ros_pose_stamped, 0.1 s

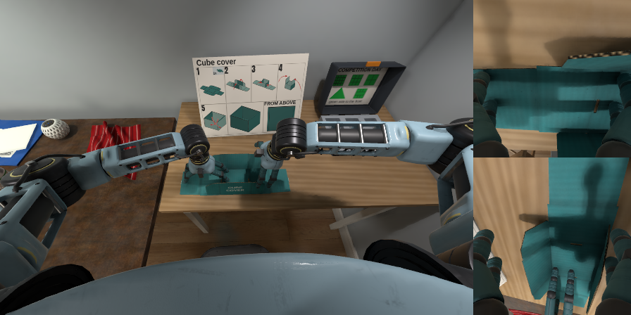R 410 -115 77, 24 13 -96, -97 7 -24, 112, tips 19 -72 128, 19 72 128, -19 73 127, -19 -71 128. L 412 90 8, 1 2 -100, -2 -100 -2, 112, tips 19 78 124, 19 -75 126, -19 -75 126, -19 78 124. Base. Head -4 58. Camera 121 -6 596, 53 -4 -85, -7 -100 0
right_pose: {position: {x: 0.4097, y: -0.1153, z: 0.0773}, orientation: {x: -0.681, y: 0.719, z: -0.037, w: 0.134}}
right_gripper: {position: 0.1117}
right_thumb: {thumb_x: 0.0188, thumb_y: -0.0720, thumb_z: 0.1280}
right_index: {index_x: 0.0186, index_y: 0.0718, index_z: 0.1277}
right_middle: {middle_x: -0.0186, middle_y: 0.0734, middle_z: 0.1271}
right_ring: {ring_x: -0.0186, ring_y: -0.0712, ring_z: 0.1281}
left_pose: {position: {x: 0.4116, y: 0.0899, z: 0.0076}, orientation: {x: -1.000, y: 0.011, z: -0.005, w: 0.008}}
left_gripper: {position: 0.1117}
left_thumb: {thumb_x: 0.0189, thumb_y: 0.0777, thumb_z: 0.1242}
left_index: {index_x: 0.0186, index_y: -0.0754, index_z: 0.1256}
left_middle: {middle_x: -0.0186, middle_y: -0.0755, middle_z: 0.1255}
left_ring: {ring_x: -0.0186, ring_y: 0.0779, ring_z: 0.1238}
base: {forward: 0.0000, left: 0.0000, turn_left: 0.000}
head: {pan: -0.069, tilt: 1.012}

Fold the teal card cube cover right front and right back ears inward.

right_pose: {position: {x: 0.4100, y: -0.1149, z: 0.0775}, orientation: {x: -0.681, y: 0.719, z: -0.037, w: 0.134}}
right_gripper: {position: 0.1111}
right_thumb: {thumb_x: 0.0188, thumb_y: -0.0721, thumb_z: 0.1279}
right_index: {index_x: 0.0186, index_y: 0.0720, index_z: 0.1275}
right_middle: {middle_x: -0.0186, middle_y: 0.0716, middle_z: 0.1278}
right_ring: {ring_x: -0.0186, ring_y: -0.0714, ring_z: 0.1279}
left_pose: {position: {x: 0.4101, y: 0.0914, z: 0.0023}, orientation: {x: -1.000, y: 0.014, z: -0.002, w: 0.016}}
left_thumb: {thumb_x: 0.0187, thumb_y: 0.0766, thumb_z: 0.1241}
left_index: {index_x: 0.0186, index_y: -0.0764, index_z: 0.1245}
left_middle: {middle_x: -0.0186, middle_y: -0.0765, middle_z: 0.1245}
left_ring: {ring_x: -0.0186, ring_y: 0.0757, ring_z: 0.1247}
base: {forward: 0.0002, left: -0.0001, turn_left: 0.000}
head: {pan: -0.069, tilt: 1.011}
